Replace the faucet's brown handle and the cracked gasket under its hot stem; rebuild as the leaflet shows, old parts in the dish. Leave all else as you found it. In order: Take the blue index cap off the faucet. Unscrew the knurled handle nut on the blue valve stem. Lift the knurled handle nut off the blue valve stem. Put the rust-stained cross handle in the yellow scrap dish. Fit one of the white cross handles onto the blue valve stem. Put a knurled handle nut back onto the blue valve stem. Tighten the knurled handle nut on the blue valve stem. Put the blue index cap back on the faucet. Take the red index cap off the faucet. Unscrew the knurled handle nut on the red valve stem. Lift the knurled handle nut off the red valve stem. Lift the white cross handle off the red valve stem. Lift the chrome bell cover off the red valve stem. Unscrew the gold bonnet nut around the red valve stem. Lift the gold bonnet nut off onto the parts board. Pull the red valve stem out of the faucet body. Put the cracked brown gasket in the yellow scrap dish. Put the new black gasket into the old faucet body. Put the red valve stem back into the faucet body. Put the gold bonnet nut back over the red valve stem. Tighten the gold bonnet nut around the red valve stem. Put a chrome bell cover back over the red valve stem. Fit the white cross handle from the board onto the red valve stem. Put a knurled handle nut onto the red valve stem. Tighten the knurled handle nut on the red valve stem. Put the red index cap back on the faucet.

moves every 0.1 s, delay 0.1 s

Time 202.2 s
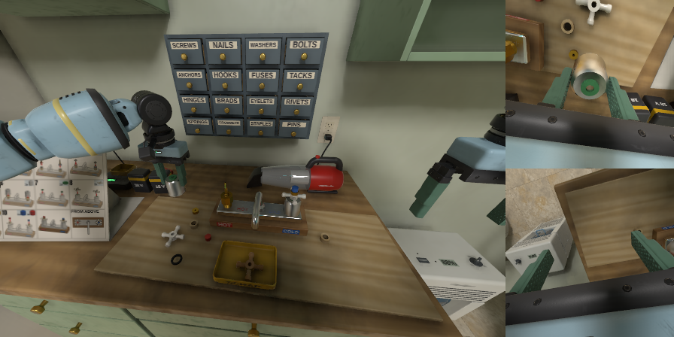C533 R588554300500600500401500513110e636526246 L443580354500600500401500513049e394532297 E507532

L494542500
L496538500
L498531500
L499517500
L500506500
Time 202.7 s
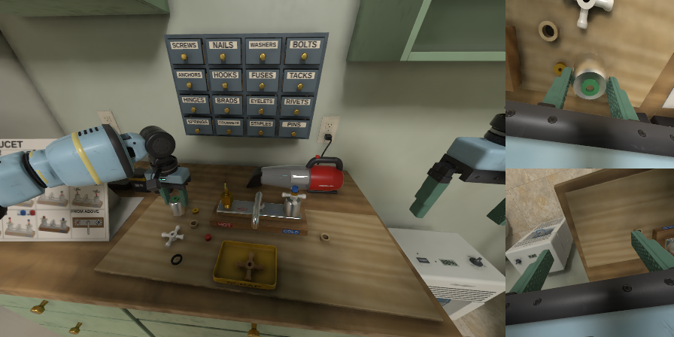C533 R588554300500600500401500513110e635526246 L441598354500600500401500513049e391542296 E507532

hold
hold
L500503500
L500507500
L500508500
L500507500
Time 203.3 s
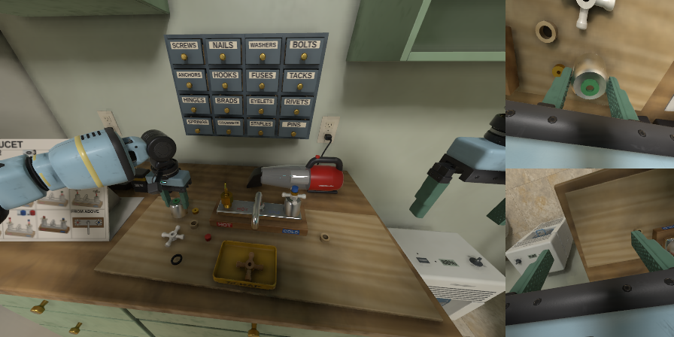C533 R588554300500600500401500513110e635526246 L441601354500600500401500513049e391544297 E507532

hold
hold
L500501500500500500514
hold
hold
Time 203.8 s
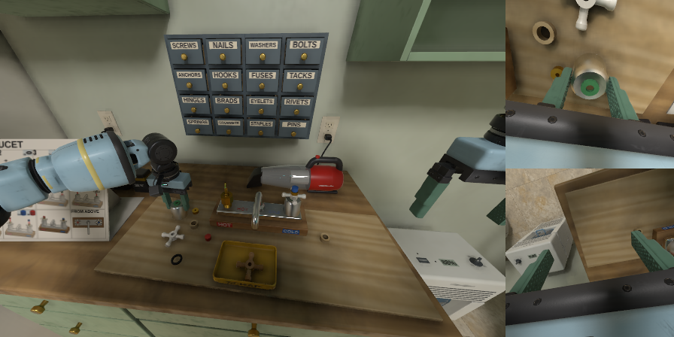C533 R588554300500600500401500513110e635526246 L441603354500600500401500513049e391544297 E507532

hold
hold
hold
L500483500
L500466500500501500488
L503461500500508500500
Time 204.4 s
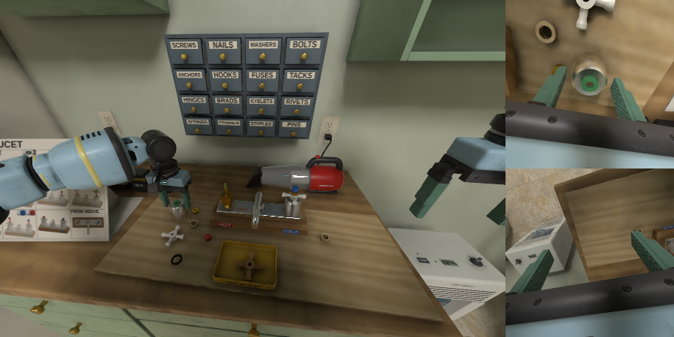C533 R588554300500600500401500513110e636526246 L441598354500600501401500513062e391544296 E507532

L508466499499515500500e507484503
L515469500500518500500e511483505
L521473499500518501500
L526477499500518501500
L530483499499518500500
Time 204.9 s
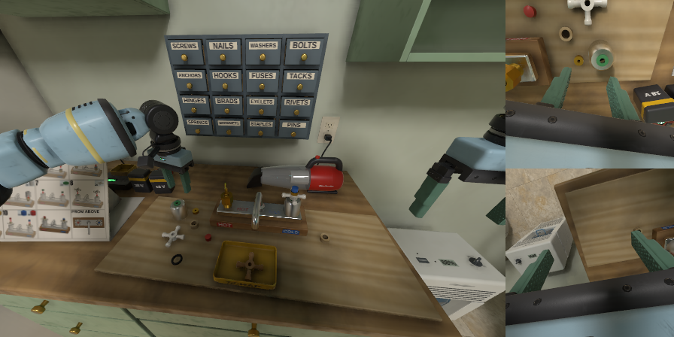C533 R588554300500600500401500513110e635526247 L448581354500600500409500541051e395536298 E507532

L532487499500518500500
L534491499500518500500
L535496498500518500500
L535499498500518500500e525496510
L534504499500518500500e526498510
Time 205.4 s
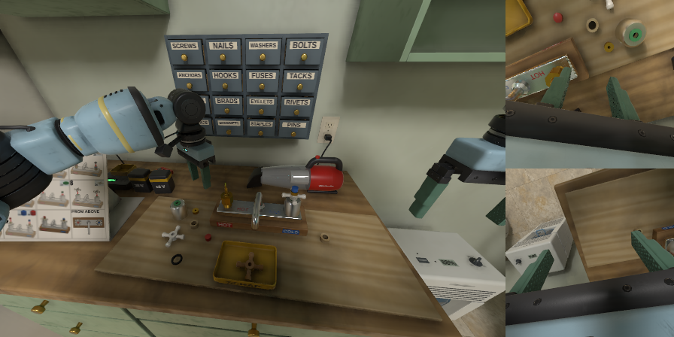C533 R588554300500600500401500513110e635526247 L464576353500600500425500567051e407533304 E507532

L534508499500518500500e525502509
L529512499500518500500e521504507
L523517499500518500500
L514516500500518500500
L506515500500517500500
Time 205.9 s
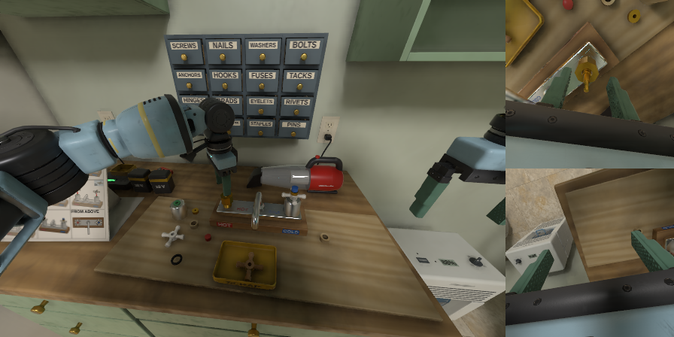C533 R588554300500600500401500513110e635526246 L481582352500600500455500589051e419534308 E507532

L502508500500510499500
hold
L500500500500500500500
hold
L500502500500501500500
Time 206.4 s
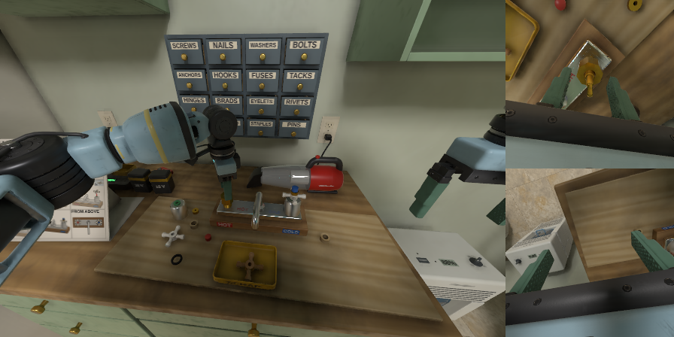C533 R588554300500600500401500513110e635526246 L482585353500600500467500594051e420536309 E507532

L500509500500508500500
L500516500500514500500
L500516500500510500500
L500511500500505500500
L500506500500508500500
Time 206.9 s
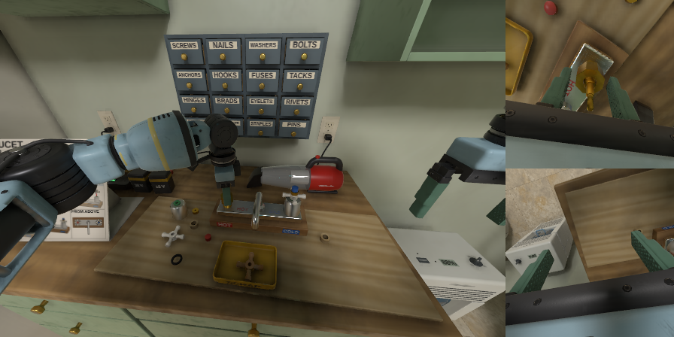C533 R588554300500600500401500513110e635526246 L482591352500600500480500598051e420539309 E507532

L500502500500513500500
L500500500500510500500
L500500500500504500500
hold
L500500500500500500460
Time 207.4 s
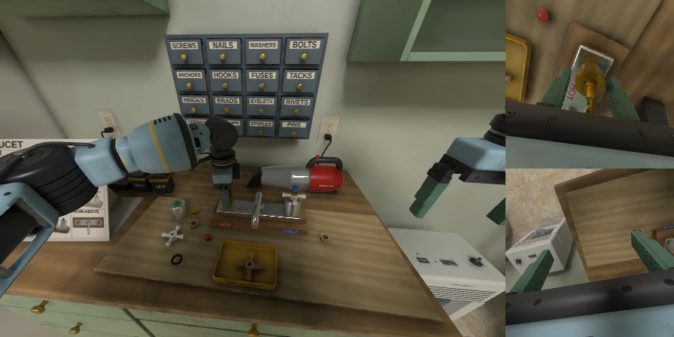C533 R588554300500600500401500513110e635526246 L482592352500600500494500600051e420541309 E507532

L500499500500500500460
L500499500500500500460
L500500500500500500462
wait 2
L500500500500477500500e501495500
L500500500500454500500
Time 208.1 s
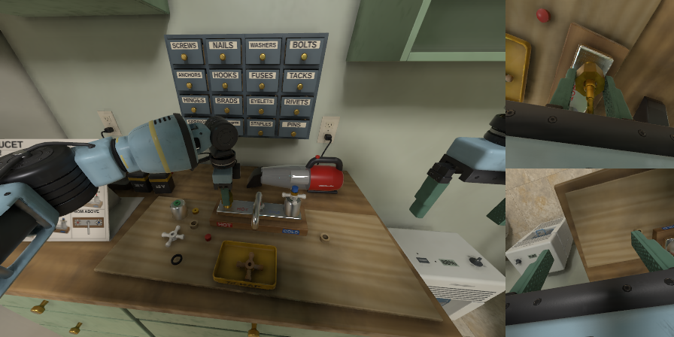C533 R588554300500600500401500513110e635526246 L482592353500600500494500600038e420541309 E507532

L500500500501445500500
L500500500501445500500e499497499
L500500500501445500500
L500500500501445500500
L500500500501445500500e499496499
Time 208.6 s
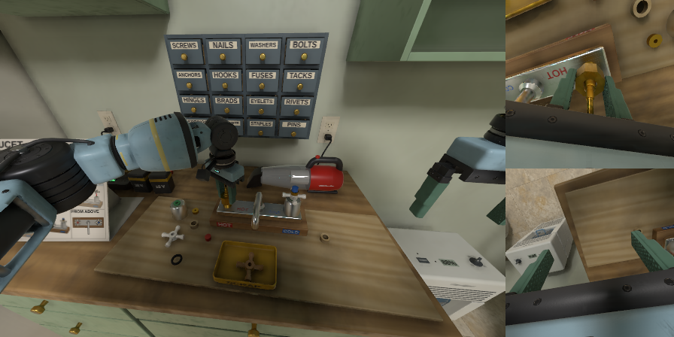C533 R588554300500600500401500513110e635526246 L482592353500600499416501554038e420539309 E507532

L500500500502445500500
L500500500501445500500
L500500499501445501500e501496500
L500500499501445500500
L500500499500445500500
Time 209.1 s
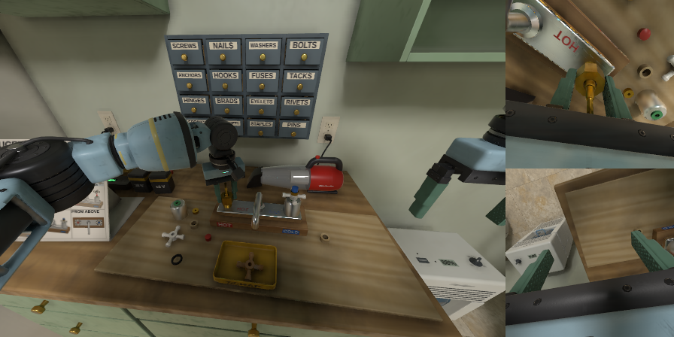C533 R588554300500600500401500513110e636526246 L482592353500600500411500455038e420537309 E507532

L500500500500445500500e502496500
L501500500501445500500
L501500500501445500500
L501500500501453500515e500495499
L501500500501491500508
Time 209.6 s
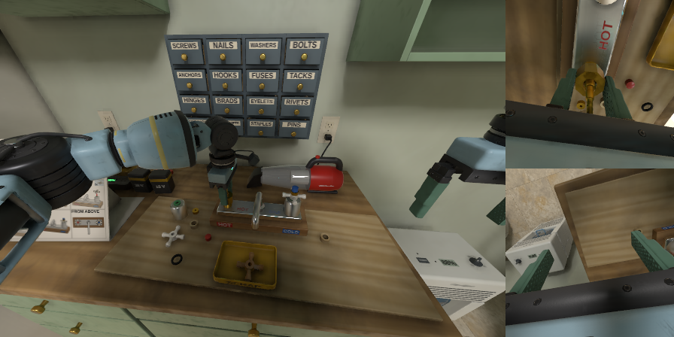C533 R588554300500600500401500513110e636526246 L482592353500600500492500400038e420536309 E507532

L500500500500532500500
L499500500500551500500
L499500501500556500500e499502500
L500500500500556500500
L501500500499556500500
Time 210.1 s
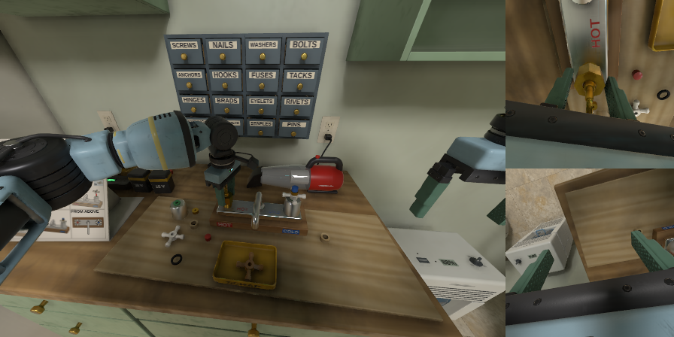C533 R588554300500600500401500513110e636526246 L482592352500600500449500414046e420537309 E507532

L500501500499556501500e501504501
L500500500500555501500
L500499500500555500500e501501501
L500500500499555500500
L500500500499556500500
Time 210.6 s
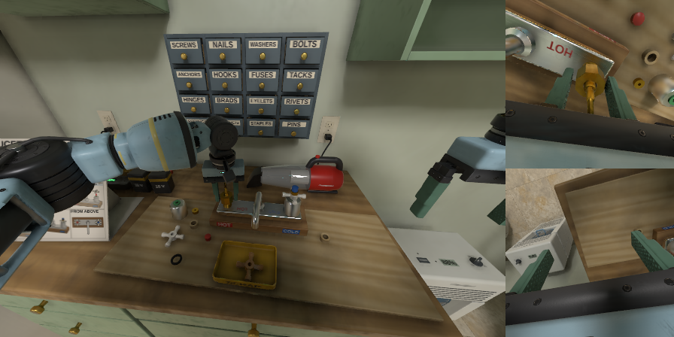C533 R588554300500600500401500513110e635526246 L482591352500600500400500501046e420538309 E507532

L500501500500556501500e500501500
L500500500500555500500
L500500500499555500500
L500501500499556501500e500503500
L500500500500556500500
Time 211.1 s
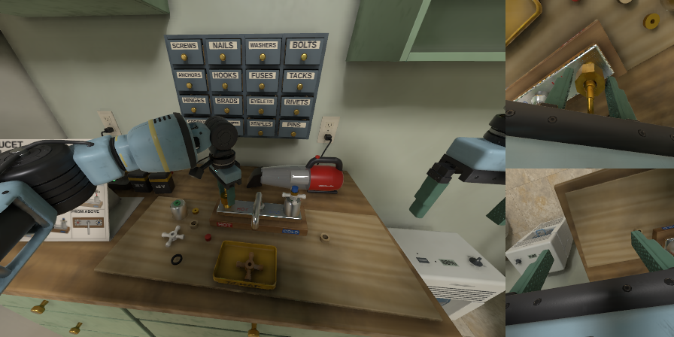C533 R588554300500600500401500513110e635526247 L482592353500600500450500587046e420540309 E507532

L500499500500556500500e499501500
L500499500500555500500
L500500500500555501500e501500500
L500501500500556501500
L500500500499556500500
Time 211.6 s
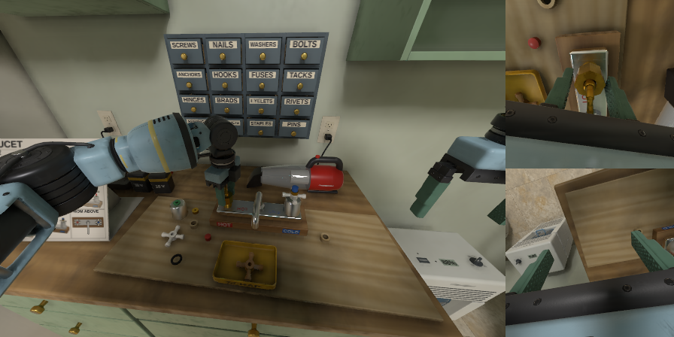C533 R588554300500600500401500513110e635526246 L482591352500600500541500591046e420541309 E507532

L500501500499555500500e500501500
L500500500500555500500
L500499500500551500500
L500501500500532500500
L500500500500512500500
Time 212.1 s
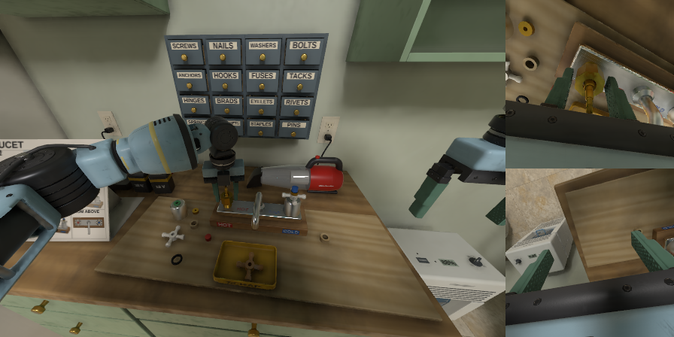C533 R588554300500600500401500513110e635526247 L482592353500600500600500503046e420542309 E507532

L500500500
hold
L500500500500496500460
L500500500500477500460e500496500
L500500500500456500460
